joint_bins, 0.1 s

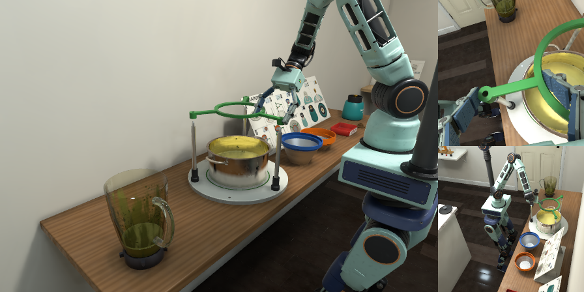R joints -42 30 -70 126 62 83 28, 389 74 271, 1 64 -77, 100 0 1, 110. Torso joints 428. Base. Camera -152 932 564, 63 -68 -37, -74 -67 0

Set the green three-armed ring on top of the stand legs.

130 130 131 129 131 127 125 187 128 128 128 128
